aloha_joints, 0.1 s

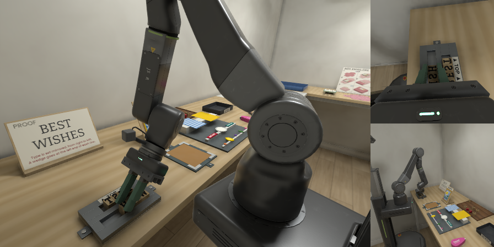R joints -24 47 118 85 39 24, 274 247 34, -13 64 -76, 98 19 0, 24. Torso joints 472. Base. Camera -80 370 380, 71 -60 -37, -64 -77 4
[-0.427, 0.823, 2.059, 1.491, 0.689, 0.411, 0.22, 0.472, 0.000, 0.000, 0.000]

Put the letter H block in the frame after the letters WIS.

[-0.428, 0.824, 2.059, 1.492, 0.688, 0.409, 0.36, 0.472, 0.000, 0.000, 0.000]
